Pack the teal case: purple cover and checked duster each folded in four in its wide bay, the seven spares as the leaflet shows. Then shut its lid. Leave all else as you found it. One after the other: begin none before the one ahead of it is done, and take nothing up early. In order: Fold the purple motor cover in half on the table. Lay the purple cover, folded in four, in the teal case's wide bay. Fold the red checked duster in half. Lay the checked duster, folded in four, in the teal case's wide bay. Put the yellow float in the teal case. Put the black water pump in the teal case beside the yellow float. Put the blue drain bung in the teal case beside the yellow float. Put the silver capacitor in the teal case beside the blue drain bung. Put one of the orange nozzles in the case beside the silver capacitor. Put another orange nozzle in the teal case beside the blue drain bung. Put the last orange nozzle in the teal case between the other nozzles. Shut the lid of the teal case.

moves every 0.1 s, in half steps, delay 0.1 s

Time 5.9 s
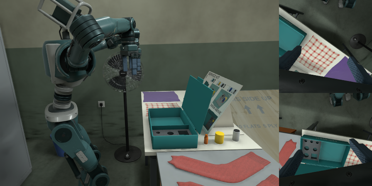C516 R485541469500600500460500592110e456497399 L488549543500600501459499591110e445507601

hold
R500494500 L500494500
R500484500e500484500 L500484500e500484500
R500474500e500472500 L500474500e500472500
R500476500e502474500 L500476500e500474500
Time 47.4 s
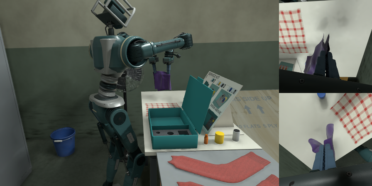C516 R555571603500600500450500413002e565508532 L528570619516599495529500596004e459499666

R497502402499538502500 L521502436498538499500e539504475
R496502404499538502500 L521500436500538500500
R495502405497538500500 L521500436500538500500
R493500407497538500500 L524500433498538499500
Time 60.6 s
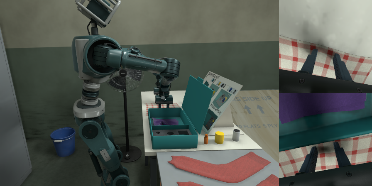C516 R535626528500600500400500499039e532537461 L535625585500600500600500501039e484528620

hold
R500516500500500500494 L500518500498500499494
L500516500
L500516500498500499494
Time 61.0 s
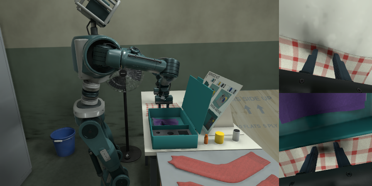C516 R535626528501600500400501499034e532537462 L535625585500600500600500501033e484529620

R502516499499500502494 L499516502500500500494
L499516502500500500494
R501514498500500500494 L498518501500500500494
L498518501500500500494
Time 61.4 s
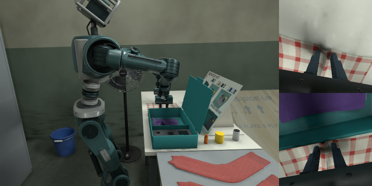C516 R535626528500600500400500499023e532537462 L535625585500600500600500501022e484529620

R499516498499500502494 L498516501499500502494
L498516501499500502494
R501516498499500502494 L498516501500500500494
L498518501500502500495
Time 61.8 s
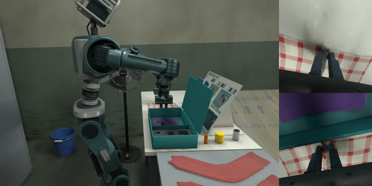C516 R535626528500600500400500499013e532537462 L535625585500600500600500501011e484529620

R499514498499500502496 L498518501499500502496
L498516501499500502500
R499516496500500500497 L495518503500500500497
hold
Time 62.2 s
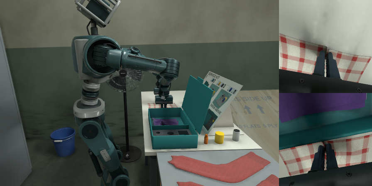C516 R535626528500600500400500499003e532537462 L536625585500600500600500501003e484529620

L495518503499500502500
hold
hold
L495518503499500502504
R499518496
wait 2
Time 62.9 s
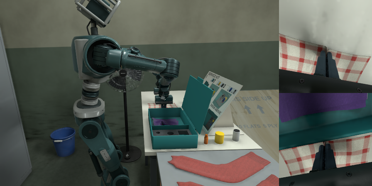C516 R535626528501600501400501499002e532537461 L536625585501600500600499501003e484529620

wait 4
R499498498499502502500 L496502501499502502500
R499478498 L494482500
R498450499 L494452498
R492428500498502499500 L492428498
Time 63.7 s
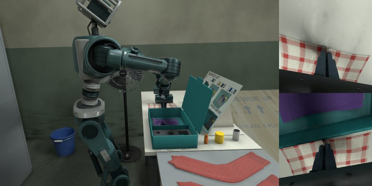C516 R535623528500600501400500500002e532536461 L535622585500600500600500500003e483528621

R488418499 L490418499e486450519
R484416500e503472497 L484416500e480446519
R471416500e505450491 L471418500e472450525
R459422497e504444495 L458422501e465454528
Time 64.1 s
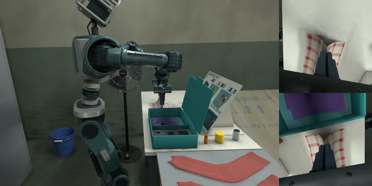C516 R532605528500600500400500501002e533528458 L532605584500600500600500500003e480518625

R447432498 L448430502500502500500
R437448497498498501500 L437446501
R434466498 L434466500
R432484498 L434484500
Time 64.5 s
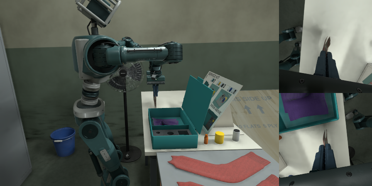C516 R521591528500600500400500500002e534519457 L520591584501600499600499499003e471509632

R432496498 L433496502501500502500
R437500497 L437500503e466496519
R459500499 L460502503e478494511
L485502502
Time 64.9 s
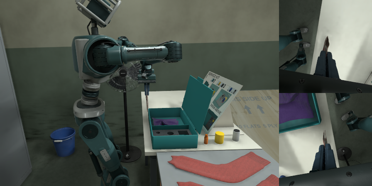C516 R507590529501600500400501500002e534518461 L507589584500600500600500499003e462508637

R501502498
hold
hold
hold
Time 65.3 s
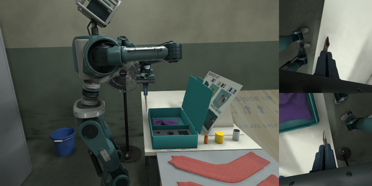C516 R506590529500600500400500500002e534518461 L506589584500600500600500499003e461507638

hold
hold
hold
hold
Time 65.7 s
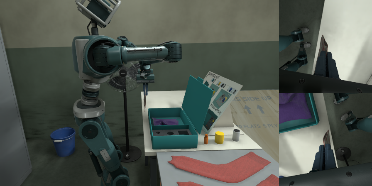C516 R506590529500600500400500500002e534518461 L506589584500600500600500499003e461507638

hold
hold
hold
hold
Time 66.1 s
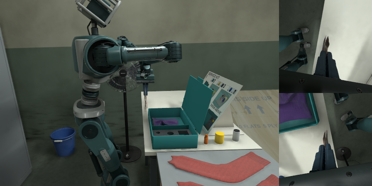C516 R506590529500600500400500500002e534518461 L506589584500600500600500499003e461507638

hold
hold
hold
hold
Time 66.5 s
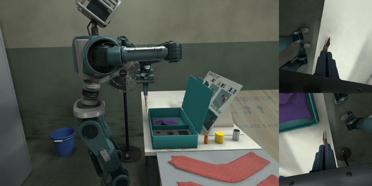C516 R506590529500600500400500500002e534518461 L506589584500600500600500499003e461507638

hold
hold
hold
hold
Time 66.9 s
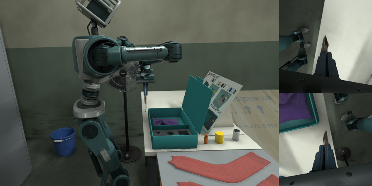C516 R506590529500600500400500500002e534518461 L506589584500600500600500499003e461507638

R504504499 L504506501
R513522499e500508500 L514524502
R525542499e501516498 L527544501
R541546501 L539548501
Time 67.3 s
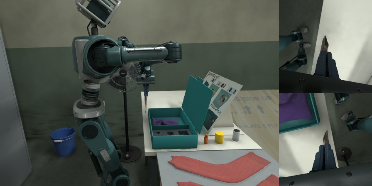C516 R508593529500600500400500500002e534519461 L508593584500600500600500499003e462508637

R552542500 L551544502
R560538500 L558538500
R564536501 L563536499
R570538503 L566538500
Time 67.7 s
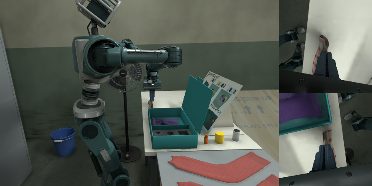C516 R518602528500600500400500500002e534523460 L518601584499600500600501499003e470513633

R570544503502502501500 L568544500e543526466
R568548502 L566548500e544530462
R562548501e498514499 L563548499e540532461
R558548502e497522510 L554548499
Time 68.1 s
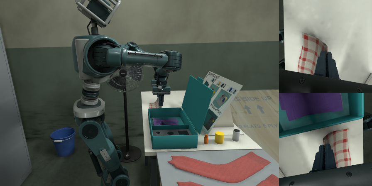C516 R533611528499600500400499501002e533528459 L532611584499600500600501499003e480519625

R553548502 L550548499
R549548503501500498500 L550548499
R545544502501500498523 L546546498501500498522
R529528500 L527528499
